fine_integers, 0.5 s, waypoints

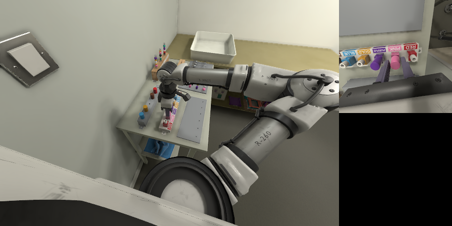R 591 124 81, 0 0 -100, -99 -12 0, 30. Camera 242 20 542, 59 16 -79, 27 -96 0
59134,12368,8111,-23527,20792,-18,2993

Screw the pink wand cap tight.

59152,12342,8110,-30913,5469,24,2993
